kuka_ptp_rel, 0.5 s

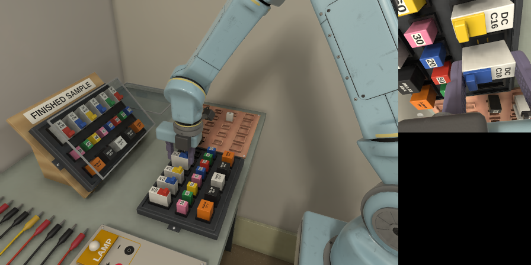R joints 35 33 25 120 -36 37 -92, 474 -117 917, 0 -1 -100, 100 2 -1, 45. Torso joints 532. Base. Camera 265 350 1351, 30 -77 -57, -93 -37 1

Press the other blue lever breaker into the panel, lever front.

PTP_REL {A1 -1.50, A2 1.71, A3 -1.47, A4 0.44, A5 -0.79, A6 -2.57, A7 2.36}
GRIP(36.8)
